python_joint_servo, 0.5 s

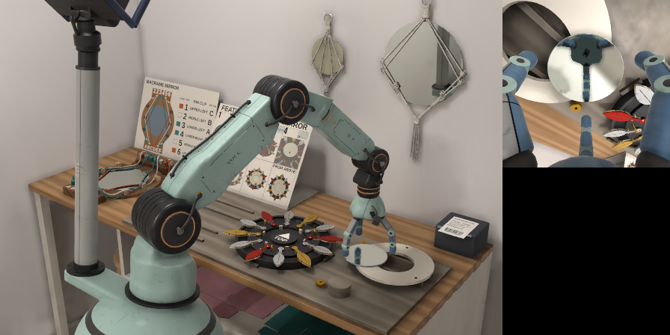R joints 18 41 83 3 47 -124, 531 -180 80, 0 -1 -100, -25 97 -1, 132, tips 0 -74 147, 64 37 147, -64 37 147. Torso joints 259. Base. Camera -857 -932 950, 71 59 -38, 64 -77 -2
arm.servo_j([0.311, 0.719, 1.452, 0.053, 0.826, -2.169])
arm.gripper.move(0.132)
arm.move_thumb(0.000, -0.074, 0.147)
arm.move_index(0.064, 0.037, 0.147)
arm.move_middle(-0.064, 0.037, 0.147)
torso.move(0.259)
base.move(0.000, 0.000, 0.000)

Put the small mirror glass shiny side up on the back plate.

arm.servo_j([0.309, 0.759, 1.449, 0.054, 0.790, -2.170])
